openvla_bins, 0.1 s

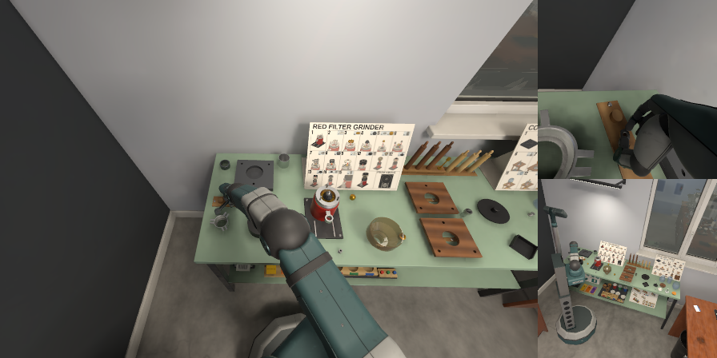R -176 97 980, 0 58 81, -51 -70 50, 6, tips 18 31 107, 18 60 109, 7 43 67. Base. Head 49 54. Camera 861, 0 -58 -81

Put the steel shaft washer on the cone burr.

137 121 116 128 130 131 0 128 128 128 128 128 128 128 128 128 128 128 128 128 128
